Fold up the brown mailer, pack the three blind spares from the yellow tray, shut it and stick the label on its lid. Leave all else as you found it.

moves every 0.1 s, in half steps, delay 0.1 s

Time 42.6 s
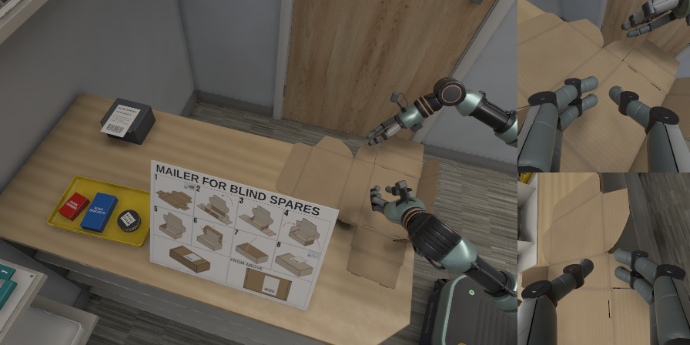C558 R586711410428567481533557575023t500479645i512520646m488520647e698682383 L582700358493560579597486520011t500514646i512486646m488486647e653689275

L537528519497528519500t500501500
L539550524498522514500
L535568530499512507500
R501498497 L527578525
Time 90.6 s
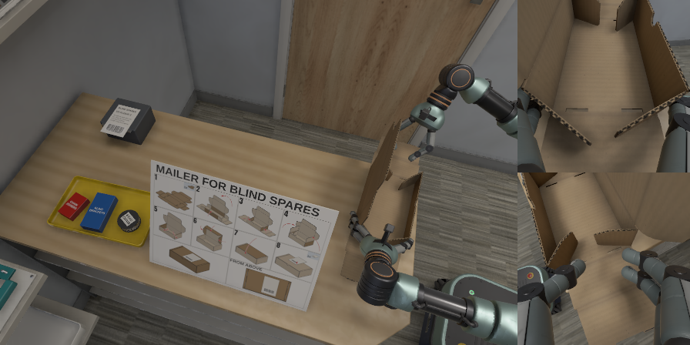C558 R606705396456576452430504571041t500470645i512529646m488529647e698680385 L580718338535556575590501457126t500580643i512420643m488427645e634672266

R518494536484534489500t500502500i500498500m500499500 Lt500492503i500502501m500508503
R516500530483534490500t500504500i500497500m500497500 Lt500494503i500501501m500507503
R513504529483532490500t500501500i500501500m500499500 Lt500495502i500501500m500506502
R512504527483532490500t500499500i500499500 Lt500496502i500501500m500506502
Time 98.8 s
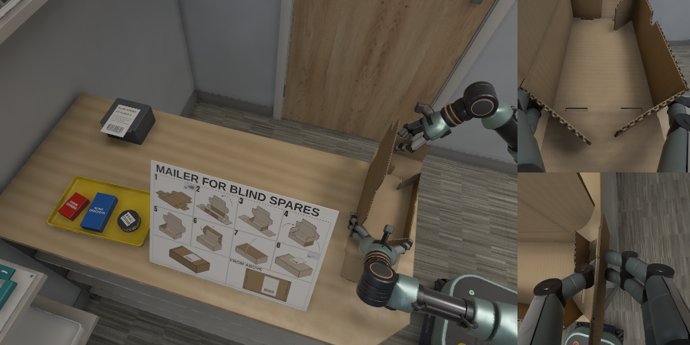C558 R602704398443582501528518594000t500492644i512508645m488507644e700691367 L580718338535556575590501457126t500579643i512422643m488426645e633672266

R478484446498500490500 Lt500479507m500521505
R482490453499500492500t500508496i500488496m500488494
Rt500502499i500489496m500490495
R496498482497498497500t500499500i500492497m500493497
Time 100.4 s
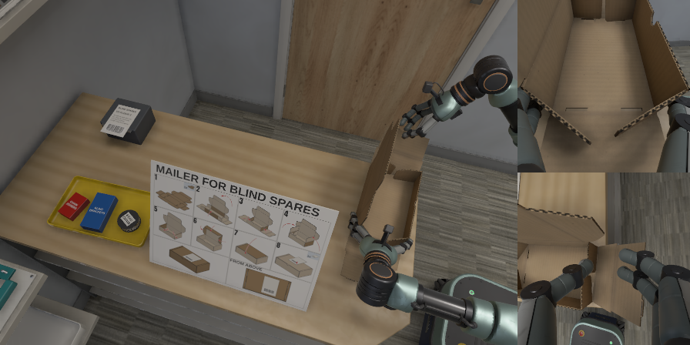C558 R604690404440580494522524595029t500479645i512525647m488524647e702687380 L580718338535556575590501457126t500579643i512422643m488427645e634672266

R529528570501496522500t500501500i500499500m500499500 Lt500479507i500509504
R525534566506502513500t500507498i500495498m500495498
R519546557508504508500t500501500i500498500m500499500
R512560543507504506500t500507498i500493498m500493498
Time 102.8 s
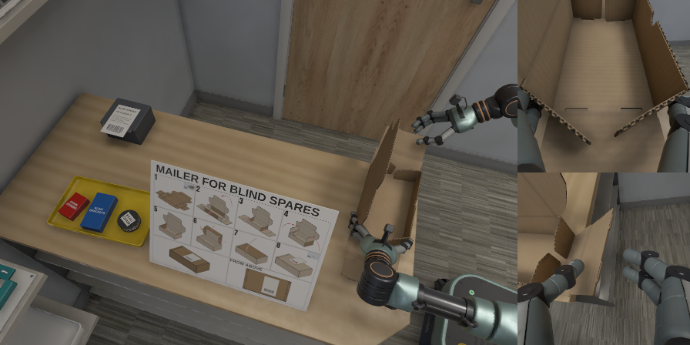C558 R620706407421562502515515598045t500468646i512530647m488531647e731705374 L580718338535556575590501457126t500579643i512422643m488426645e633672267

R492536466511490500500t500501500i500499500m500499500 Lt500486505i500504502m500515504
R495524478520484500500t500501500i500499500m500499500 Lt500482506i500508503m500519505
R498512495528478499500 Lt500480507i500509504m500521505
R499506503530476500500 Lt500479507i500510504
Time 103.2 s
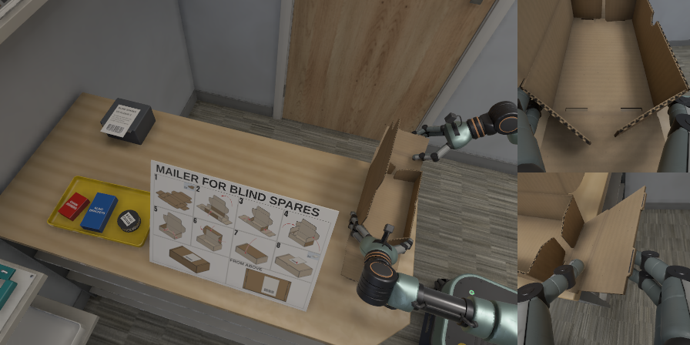C558 R618713401421562502505503600044t500469646i512530647m488530647e731707368 L580718338535556575590501457126t500579643i512422643m488426645e633672267

R498504505530476500500 Lt500478507i500510504m500522505
R498506505530476500500
R497506503530476500500t500499500i500501500m500501500
R496508500530476500500
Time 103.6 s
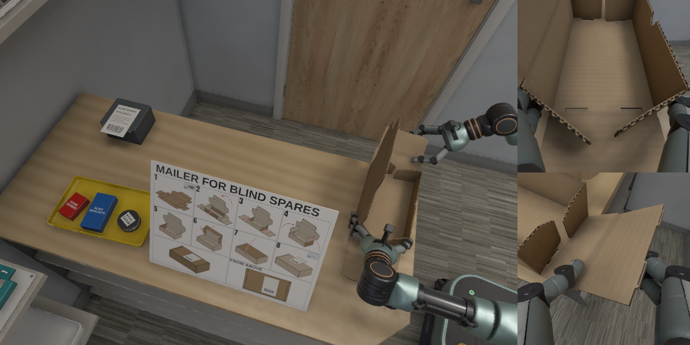C558 R617714402421562502487481597044t500469646i512530647m488530647e730706369 L580718338535556575590501457126t500579643i512422643m488426645e633672267

R494508496530476500500t500498500i500502500
R492510492530476500500
R493510490530478498500t500498500i500501500 Lt500482506i500507503m500519505
R494508485528480499500i500499500 Lt500486506i500504503m500516505
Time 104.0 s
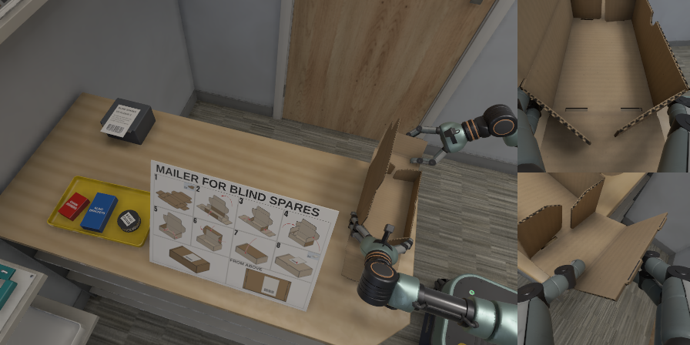C558 R616716401421561502471460587043t500470645i512531646m488531647e729706367 L580718338535556575591501458126t500579643i512422643m488426645e633672266

R492508482523482498500t500500501m500498500 Lt500488505i500503502m500515504
R492508482520484500500t500503500i500496499m500495499 Lt500489505m500514504
R495504485515488500500t500507499i500493499m500492498 Lt500485506i500508503m500517505
R498504490t500504499i500494499m500495499 Lt500483506i500509503m500518505
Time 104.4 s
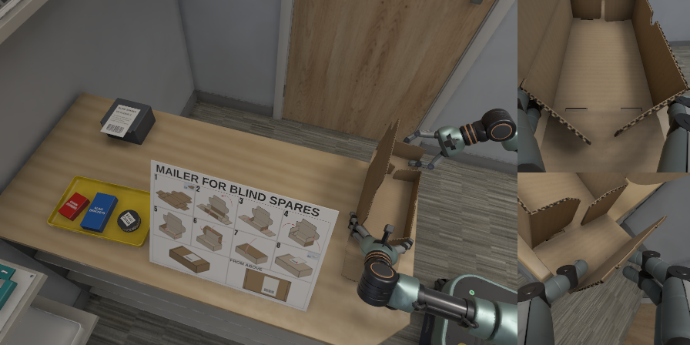C558 R614716399421561502462448576039t500474644i512531646m488529647e728707365 L580718338535556575591501458126t500580643i512420643m488426645e633672266

Rt500499501i500496500m500499500 Lt500481506m500519505
Rt500496501i500498500m500502501 Lt500479507i500510504m500522505
Rt500495501i500499500m500503500 Lt500476508i500512505m500525506
Rt500494501m500503500 Lt500474508i500513505m500527506
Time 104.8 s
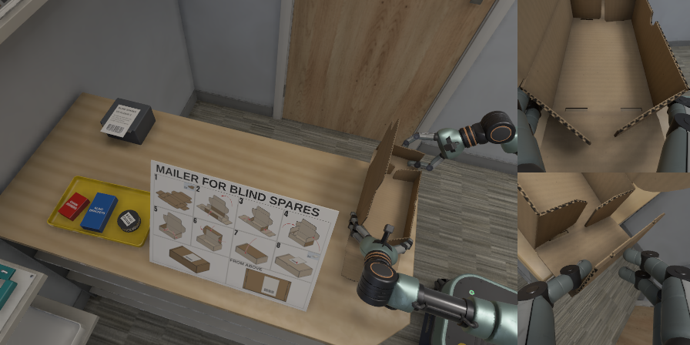C558 R614717398421561502460445574033t500477644i512530646m488526646e728707363 L580718338535556575591500457126t500579643i512422643m488426645e633672266

R500500496499498498500
R498500490500494496500 Lt500475508i500512505m500526506
R497502484501492493500t500495502i500497500m500499501
R496504482501490493500t500499501i500498500m500499500 Lt500483506i500506503m500519505
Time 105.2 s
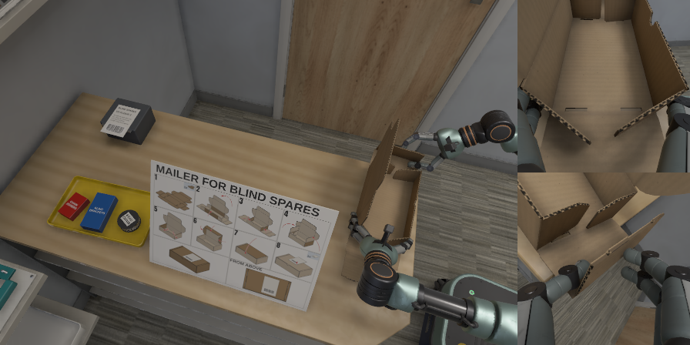C558 R613717396422563500456446572036t500476644i512530646m488528646e726706363 L580718338535556575590500457126t500579643i512422643m488426645e633672266

R498506481501490493500t500503500i500496499m500497499 Lt500480507i500508504m500522506
R498506481501492493500m500497499 Li500509504
R501504487498498495500t500500501m500498500
R505500498488508497500t500496502i500496500m500500501
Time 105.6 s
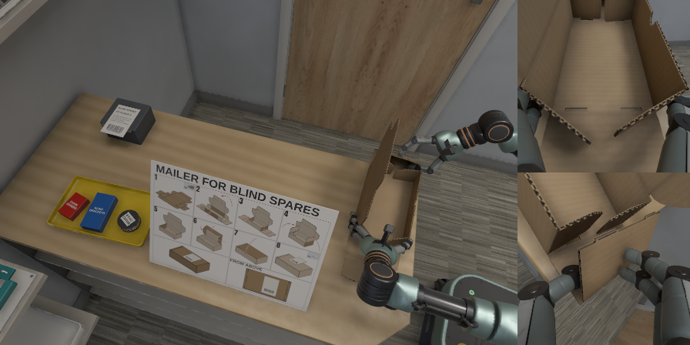C558 R613717393425566497450447568031t500480643i512531646m488525646e724706362 L580718338535556575590500457126t500579643i512421643m488426645e633672266

R508498508481516497500t500491502i500499500m500504501
R509496511479518498500t500490501
R508494509478518499500t500489500i500502500m500506500
R508494508477520497500t500492500
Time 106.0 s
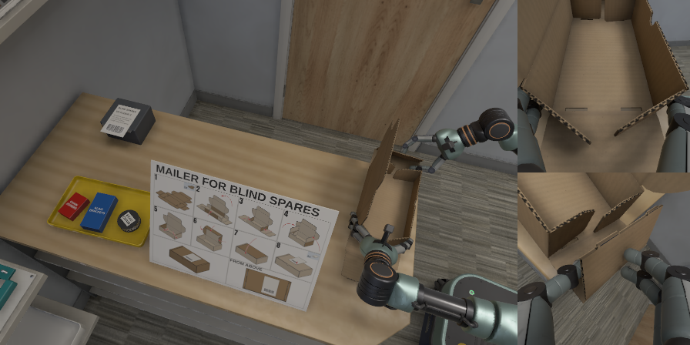C558 R614717395426567496459459581043t500470645i512531646m488529646e725706364 L580718338535556575590500457126t500579643i512421643m488426645e633672266

R511494506475522498500i500503500m500504500
R514494502473524499500m500503500
R516496497471526499500i500502500
R515494495473526499500i500501500
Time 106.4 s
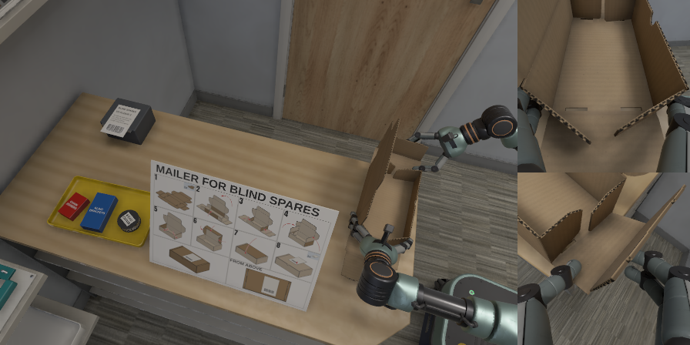C558 R616716396426567496474476594051t500465645i512534646m488533646e727706365 L580718338535556575590500457126t500579643i512421643m488426645e633672267

R522492495472524497500t500502500i500498500m500498500
R531486497472524497500t500506499i500495499m500495499
R540484502473524494500t500501500i500499500m500499500
R545480508475522493500t500508499i500494499m500494499
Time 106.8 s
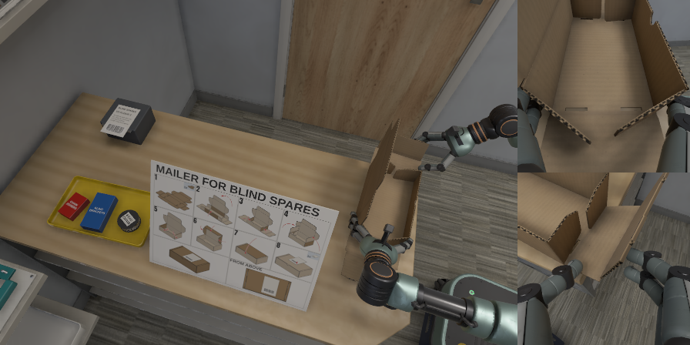C558 R622714395427568496491496600045t500469645i512532646m488530646e731707366 L580718338535556575590500457126t500579643i512421643m488426645e633672267

R543482523478518494500t500502501i500498501m500498501
R538490542481516497500t500504500i500496500m500497500
R522494556484514498500t500510498i500492499m500492499
R501496563484514498500t500501500i500499500m500500501
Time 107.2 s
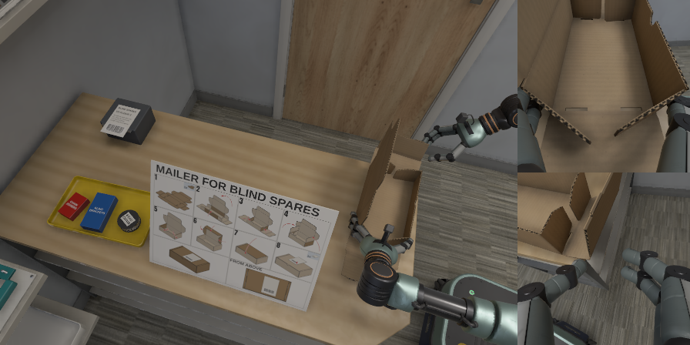C558 R630712403428570495504511599036t500474645i512527646m488526646e738705378 L580718338535556575590500457126t500579643i512421643m488426645e633672267

R467496560485512500500t500505499i500496499m500495499
R431500552485508500500t500499502i500499501m500499501
R408500545485506500500t500502501i500497501m500496500
R399498544485506500500i500497501
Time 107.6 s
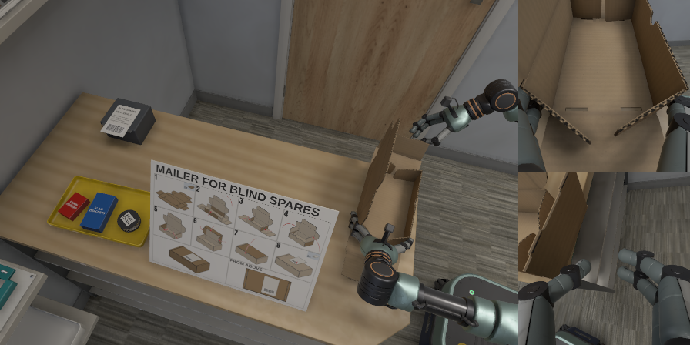C558 R620712414428569492510521597030t500477645i512525646m488523646e731701385 L580718338535557575590500457126t500579643i512421643m488426645e633672267

R425498533489506500500t500505498i500496499m500496499
R467498514t500500501i500498500m500499500
Rt500499500
Rt500498501
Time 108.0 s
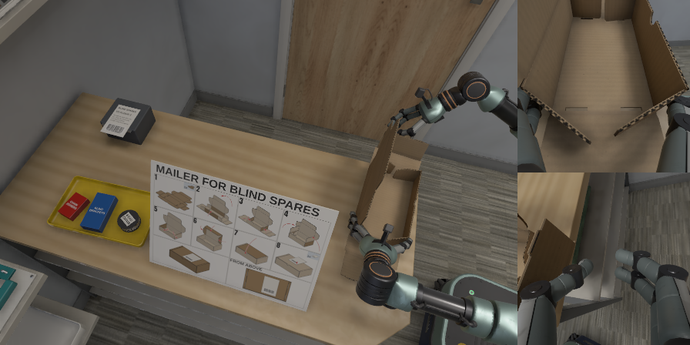C558 R607712419428569489513528595025t500479645i512521646m488521646e716693387 L580718338535556575590500457126t500579643i512421643m488426645e634672266

hold
R496496491497498499500t500497500i500503500m500503500
R490490478491494500500
R485484465486490498500t500495500i500505500m500505500
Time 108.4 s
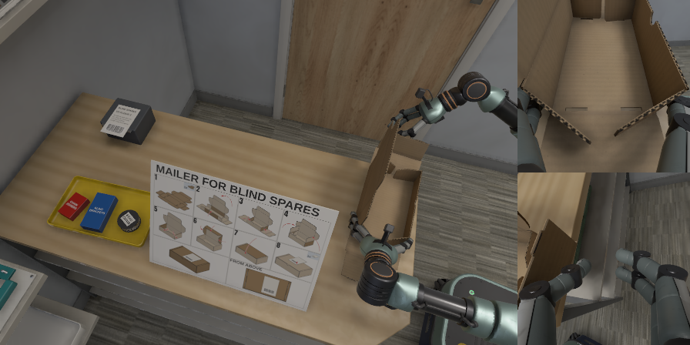C558 R606712418428569488512529595029t500476645i512523647m488522646e715693387 L580718338535556575590500457126t500579643i512421643m488426645e634672266

R481480458483488496500m500504500
R478476455481486495500t500495500i500505500m500505500 Lt500491504i500505502m500511503
R476478451478486494500t500497500i500503500 Lt500501500i500500501m500500501
R476480451480488494500t500495500i500504500m500504500 Lt500501499i500498499m500498500
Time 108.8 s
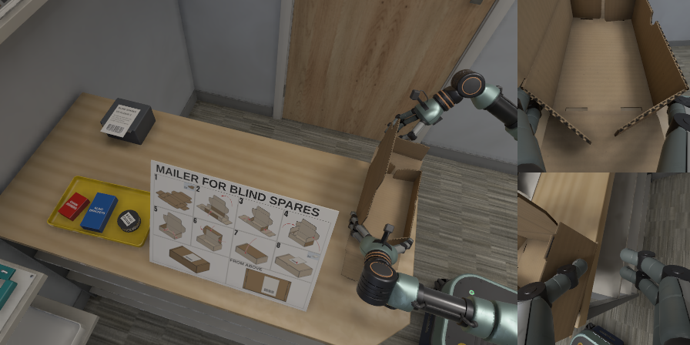C558 R601707408433568470504543590039t500471645i512528647m488528646e707688387 L580718338535556575590500457126t500581643i512421643m488426645e633672266

R479486452483490496500m500503500 Lt500501499i500498499m500498500
R483488462488492497500t500496500
R494492481t500497500 Li500501500
Rt500497500 Lt500498501
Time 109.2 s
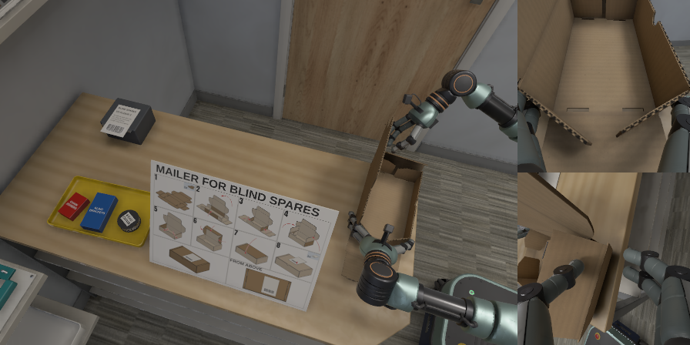C558 R597705400437567461500551586045t500468645i512531647m488531646e702685385 L580718338535556575590501457126t500584640i512417641m488423645e634672266

Lt500494503i500501500m500499500
R502498499 Lt500490505i500504502m500503501
Rt500499500 Lt500484507i500509505m500509504
Lt500479508i500516507m500516505
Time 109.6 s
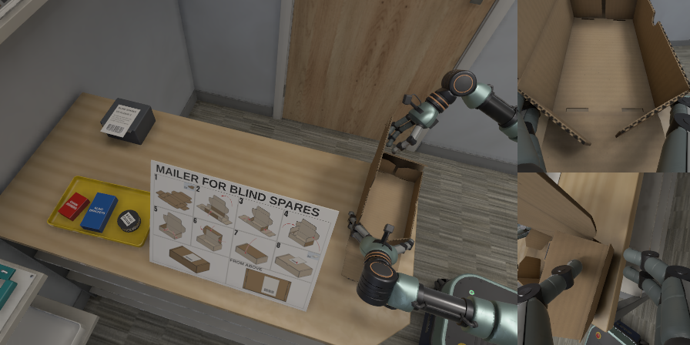C558 R598706400437567461500551586047t500466645i512531647m488531646e702685385 L580718338535556575590500457126t500580643i512418641m488423645e633672266

Rt500500501 Lt500480507i500515506m500517505
Rt500501501 Lt500484506i500511504m500515505
Lt500488504i500505502m500508503
Rt500501500 Lt500492503i500501501m500505502
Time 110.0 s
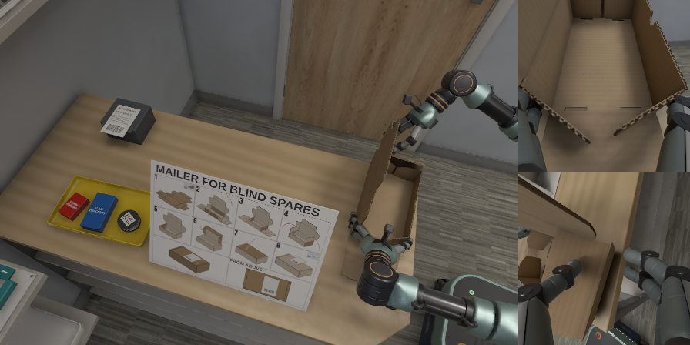C558 R598705400437567461500551586046t500467646i512531647m488531646e702685385 L580718338535556575590500457126t500579643i512422643m488425645e633672266

Lt500495502i500500501m500503501
Lt500499501i500501501m500502501
Lt500501500i500502501m500500501
Lt500502499i500501499m500499500
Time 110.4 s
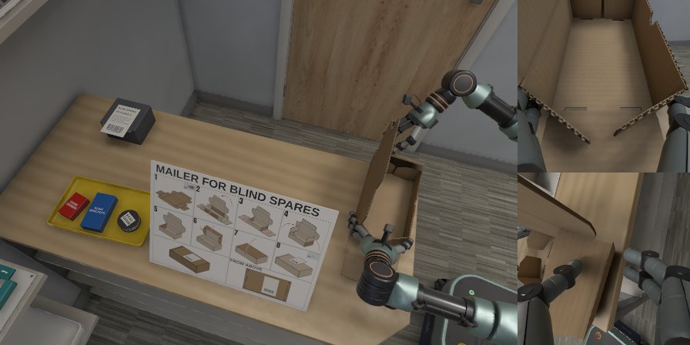C558 R598705400437567461500551586045t500468646i512531647m488531646e702685385 L580718338535556575590500457126t500581642i512419642m488423645e633672266

hold
hold
Li500501500m500499500
Lt500499500i500501500
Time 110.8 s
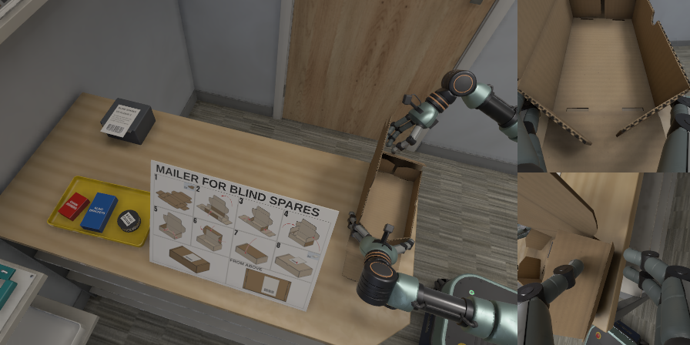C558 R598705400437567461500551586045t500468646i512531647m488531646e702685385 L580718338535556575590500457126t500583641i512418640m488421644e634672266

Rt500500499 Lt500499500i500499500m500499499
Lt500499500
hold
Li500502501
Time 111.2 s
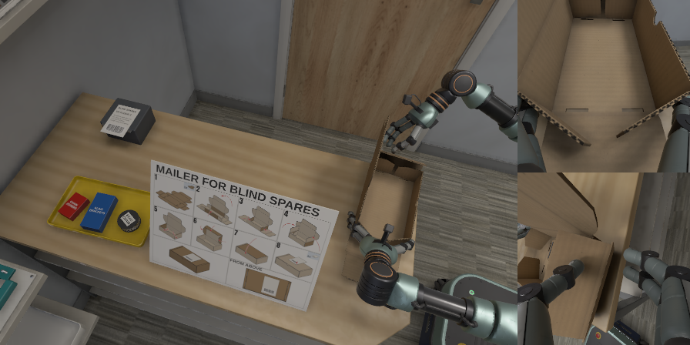C558 R598706400437567461500551586045t500468645i512531647m488531646e702685385 L580718338535556575590500457126t500584640i512415639m488420644e634672266

Li500503502
Rt500500501 Li500504502
Li500499500m500502501
Rt500499501 Lt500495503i500501501m500504502
Lt500492504i500503502m500507503
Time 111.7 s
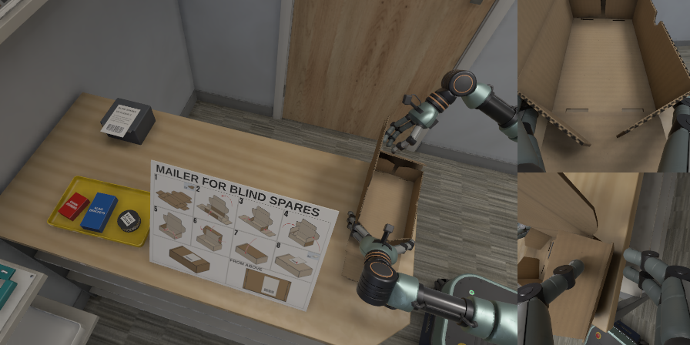C558 R598706400437567461500551586045t500468645i512531647m488531646e702685385 L580718338535556575590500457126t500584640i512415639m488421644e634672266

R501498497498500501500t500498500i500502500m500502500 Li500505502m500506502
R496502486t500497500 Lt500495503i500504502m500505502
R488504473496498502500t500496500i500502500m500502500 L506496499t500498501i500501501m500502501
R483506462
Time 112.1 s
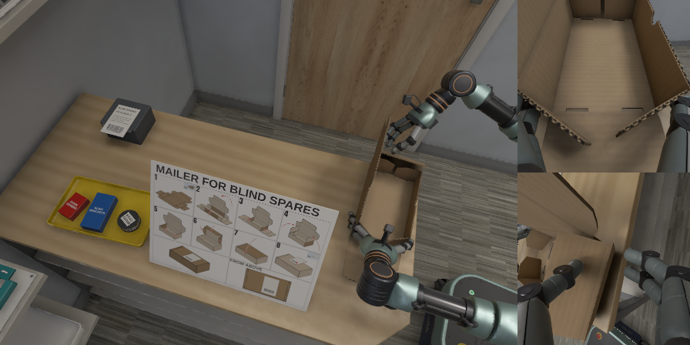C558 R597706398437566460500552585048t500467645i512532647m488532646e702685384 L580718338535556575590500457126t500582642i512416640m488423645e634672266

R485508461t500497500i500502500m500502500 L505498498t500499500i500499500m500501501
R488512462504502500500i500501500m500501500
R490516467509504500500t500499500 Lt500501500m500501500
R492518473514508502500
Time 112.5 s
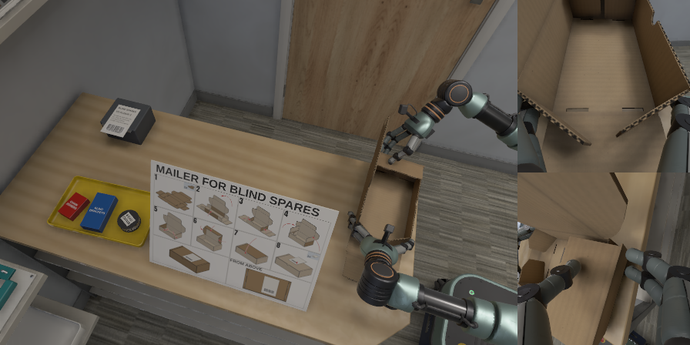C558 R593708391436566460500551586052t500464645i512533647m488533646e700687378 L580718338535556575590500457126t500583641i512414639m488422644e634673266

R494518476518510505500t500501500i500498500m500499500 Lm500500499
R499512483515508504500t500506499i500495499m500496499 Lm500499500
Rt500509499i500493499m500493499 Li500501500
Rt500505499i500496499m500496499 Lm500501501
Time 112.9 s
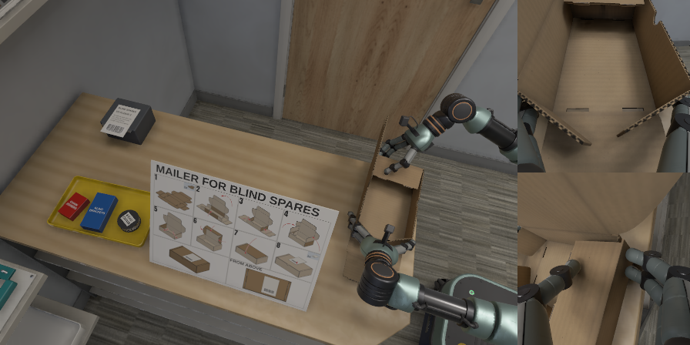C558 R592712387433568471503542591049t500466645i512533647m488532646e702691371 L580718338535556575590500457126t500585640i512413639m488421644e634673266

Rt500504500i500495500m500496500
R502500499 Lt500498501
R502500499501500502500t500504500i500494500m500496500
R503504497510504507500i500494499 Li500500501m500501500
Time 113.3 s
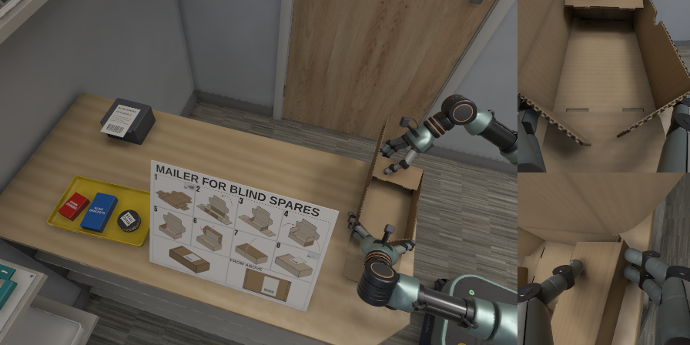C558 R592712387433568471504542591046t500468645i512531647m488531646e702691371 L580718338535556575590500457126t500585640i512414638m488421644e634673266

R502510495518510512500t500504499i500495499
R502512495519512513500t500505499i500494499m500496500
R501512497517510514500t500505499 Li500501500
R501512502516508512500
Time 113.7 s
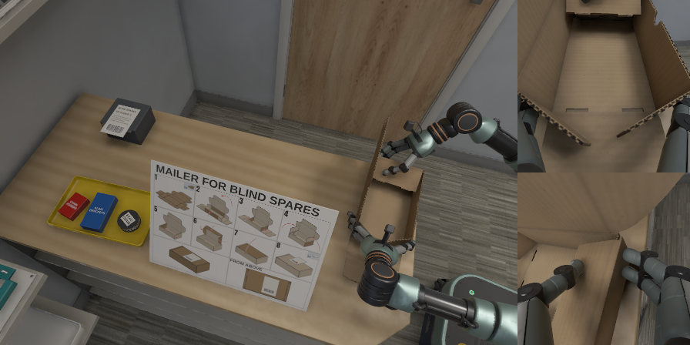C558 R592713387426565483506532594042t500469645i512529646m488528646e706696364 L581718338535556575590500457126t500585640i512412638m488421644e634673266

R499510503514508511500m500497500
R500510504511508510500 Li500502501
R500508504511508510500t500506499i500496499m500496499 Lt500496502i500504503m500503502
R500508504511506510500t500507499i500496499m500496499 Li500505503m500504502
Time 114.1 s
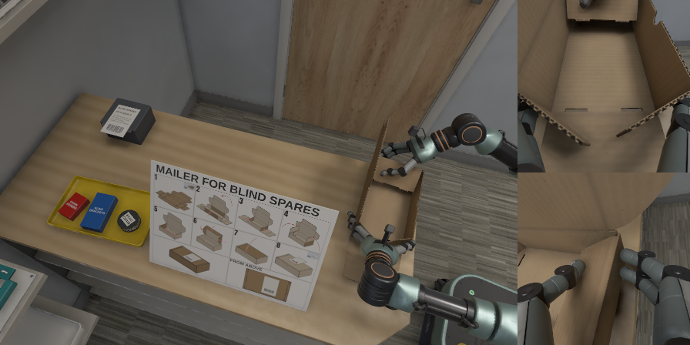C558 R592715388420559493509524597038t500471645i512526646m488526646e709699359 L580718338535556575590500457126t500585640i512413638m488421643e634673266

R501506506509506511500t500507499i500495499m500496499 Li500504502
R501506506508504509500t500507499i500494499m500495499 Lt500498501i500502501m500502501
R501504508508504508500t500508499i500494499m500494499
R501504508505504507500t500509498i500494499m500494499 Li500499500m500501500
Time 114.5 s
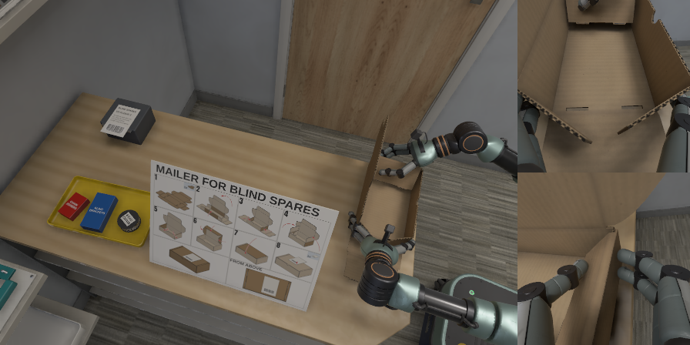C558 R591716389416554499511519598030t500475644i512522645m488523645e712701357 L580718338535556575590500457126t500584641i512415639m488422644e634673266

R503502507504504505500t500510498i500493499m500494499 Lt500499500
R503502507503502503500t500510498i500493499m500493499 Lm500501500
R502500505503502503500t500510497i500492498m500493498
R502500505t500510497i500491498m500492498
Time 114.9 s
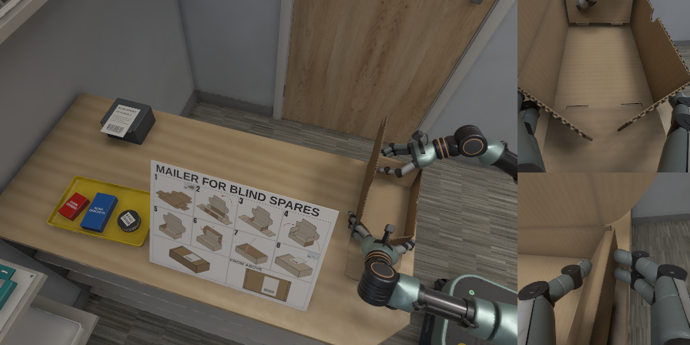C558 R591716390414551502512516598021t500480644i512518645m488518645e713701356 L580718338535556575590501457126t500583640i512413639m488422644e634673266

Rt500511497i500491498m500492498 Lt500498501i500501500m500501501
Lt500497502i500502501m500502502
Rt500511497i500492498m500493499
Ri500491497m500492498 Lm500502501
